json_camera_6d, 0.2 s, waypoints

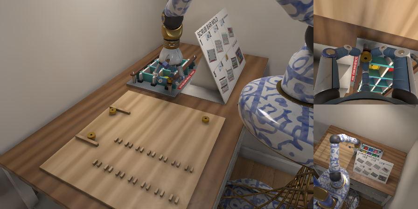R 54 -91 902, 0 81 58, -71 -41 58, 28, tips 0 -22 133, 19 11 132, -20 11 132. Base. Camera 522, -2 -81 -59
{"arm": {"position": [0.054, -0.091, 0.902], "rotation": [-0.706, 0.415, -0.575, -0.709, -0.409, 0.575], "gripper": 0.028, "thumb": [0.000, -0.022, 0.133], "index": [0.019, 0.011, 0.132], "middle": [-0.020, 0.011, 0.132]}, "base": [0.000, 0.000, 0.000]}

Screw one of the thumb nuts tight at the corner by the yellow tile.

{"arm": {"position": [0.053, -0.092, 0.901], "rotation": [-0.313, 0.555, -0.771, -0.950, -0.178, 0.258], "gripper": 0.029, "thumb": [0.000, -0.021, 0.133], "index": [0.019, 0.010, 0.132], "middle": [-0.019, 0.011, 0.132]}, "base": [0.000, 0.000, 0.000]}
